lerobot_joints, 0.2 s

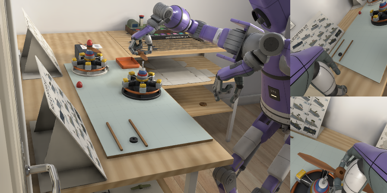R joints 145 113 -87 119 84 -76 35, 381 -479 179, 9 19 -98, 91 -41 1, 13, tips 18 27 107, 18 65 108, 6 45 62, -10 43 56. L joints 150 51 -95 121 99 -60 23, 462 70 215, 0 0 -100, -65 76 0, 18, tips 15 -25 125, 15 -70 126, 6 -44 74, -10 -40 66. Torso joints 313. Base. Camera 1300 679 675, -58 -70 -43, -79 62 6
{"right_j1.pos": 145.4, "right_j2.pos": 112.7, "right_j3.pos": -86.8, "right_j4.pos": 119.5, "right_j5.pos": 83.9, "right_j6.pos": -76.4, "right_j7.pos": 35.0, "right_grip.pos": 14, "right_thumb_x.pos": 17.5, "right_thumb_y.pos": 27.0, "right_thumb_z.pos": 106.6, "right_index_x.pos": 18.1, "right_index_y.pos": 65.3, "right_index_z.pos": 108.0, "right_middle_x.pos": 6.4, "right_middle_y.pos": 45.1, "right_middle_z.pos": 62.5, "right_ring_x.pos": -9.9, "right_ring_y.pos": 42.8, "right_ring_z.pos": 55.5, "left_j1.pos": 150.3, "left_j2.pos": 51.4, "left_j3.pos": -95.1, "left_j4.pos": 120.8, "left_j5.pos": 98.5, "left_j6.pos": -60.4, "left_j7.pos": 23.2, "left_grip.pos": 18, "left_thumb_x.pos": 15.0, "left_thumb_y.pos": -24.6, "left_thumb_z.pos": 124.5, "left_index_x.pos": 14.9, "left_index_y.pos": -70.3, "left_index_z.pos": 125.8, "left_middle_x.pos": 6.1, "left_middle_y.pos": -43.9, "left_middle_z.pos": 74.2, "left_ring_x.pos": -9.8, "left_ring_y.pos": -40.1, "left_ring_z.pos": 65.8, "t1.pos": 313.2, "forward.pos": 0.0, "left.pos": 0.0, "turn_left.pos": 0.0}

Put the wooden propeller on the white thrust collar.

{"right_j1.pos": 144.7, "right_j2.pos": 112.3, "right_j3.pos": -88.5, "right_j4.pos": 120.8, "right_j5.pos": 87.0, "right_j6.pos": -73.4, "right_j7.pos": 31.0, "right_grip.pos": 0, "right_thumb_x.pos": 17.5, "right_thumb_y.pos": 35.0, "right_thumb_z.pos": 103.6, "right_index_x.pos": 19.1, "right_index_y.pos": 55.3, "right_index_z.pos": 104.0, "right_middle_x.pos": 6.4, "right_middle_y.pos": 44.3, "right_middle_z.pos": 63.1, "right_ring_x.pos": -10.7, "right_ring_y.pos": 42.5, "right_ring_z.pos": 55.7, "left_j1.pos": 150.3, "left_j2.pos": 51.4, "left_j3.pos": -95.1, "left_j4.pos": 120.8, "left_j5.pos": 98.5, "left_j6.pos": -60.4, "left_j7.pos": 23.3, "left_grip.pos": 18, "left_thumb_x.pos": 14.9, "left_thumb_y.pos": -24.7, "left_thumb_z.pos": 124.5, "left_index_x.pos": 14.7, "left_index_y.pos": -69.7, "left_index_z.pos": 125.8, "left_middle_x.pos": 5.9, "left_middle_y.pos": -43.3, "left_middle_z.pos": 73.7, "left_ring_x.pos": -9.8, "left_ring_y.pos": -40.3, "left_ring_z.pos": 65.1, "t1.pos": 313.3, "forward.pos": -0.1, "left.pos": 0.0, "turn_left.pos": 0.0}
